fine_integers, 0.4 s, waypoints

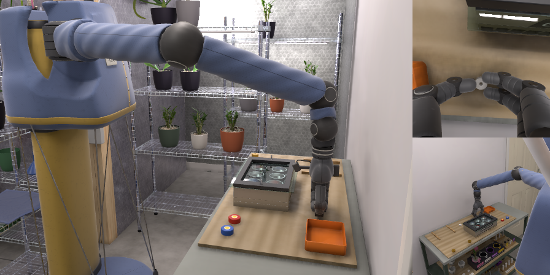R 964 -366 19, 0 0 -100, 6 100 0, 10, tips 0 -20 159, 15 10 160, -15 15 161. Base. Camera 870 -1510 551, -21 94 -26, 98 22 -1
96379,-36562,1919,879,31387,-49,1024,0,-2009,15877,1517,1005,16039,-1517,1524,16085,0,0,0

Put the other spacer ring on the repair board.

96303,-36580,1836,888,31406,-27,1304,0,-2209,15879,1517,1206,16048,-1517,1731,16093,1,15,-1
